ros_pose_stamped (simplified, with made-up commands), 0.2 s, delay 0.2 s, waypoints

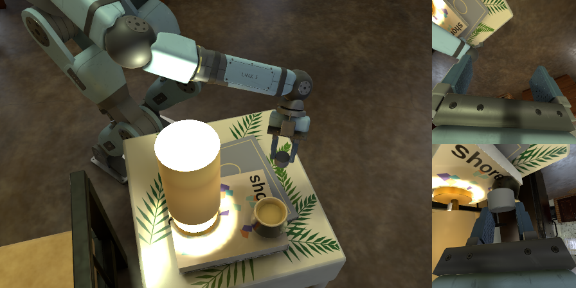R 754 -216 767, 20 -61 -77, 95 32 0, 36. L 587 14 1130, 0 0 -100, 0 100 0, 94. Camera 955 -803 1582, -35 51 -79, 84 55 -2
right_pose: {position: {x: 0.7544, y: -0.2163, z: 0.7670}, orientation: {x: 0.548, y: 0.764, z: -0.199, w: 0.276}}
right_gripper: {position: 0.0359}
left_pose: {position: {x: 0.5869, y: 0.0140, z: 1.1303}, orientation: {x: 0.000, y: -1.000, z: 0.000, w: 0.000}}
left_gripper: {position: 0.0940}

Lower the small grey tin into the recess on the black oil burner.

right_pose: {position: {x: 0.7817, y: -0.2994, z: 0.7710}, orientation: {x: 0.601, y: 0.722, z: -0.220, w: 0.264}}
right_gripper: {position: 0.0333}
left_pose: {position: {x: 0.5868, y: 0.0138, z: 1.1304}, orientation: {x: 0.000, y: -1.000, z: 0.000, w: 0.000}}
